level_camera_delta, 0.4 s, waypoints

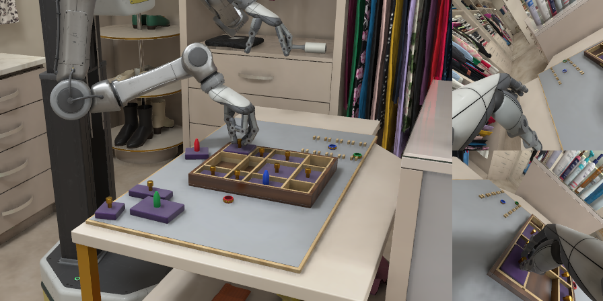R 31 490 1383, 0 100 -1, 93 0 -36, 10, tips 17 41 136, 26 63 134, 6 70 135, -11 43 71. L 125 321 1722, 0 100 0, -98 0 20, 104, tips 9 10 133, 25 -112 135, 6 -113 135, -11 -113 131. Base. Camera 563, 0 35 94, 100 0 0

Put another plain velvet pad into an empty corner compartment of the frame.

R500511500500500500490t503512496i499491497m500500500r500500499 L500500500500500500500 B500500500
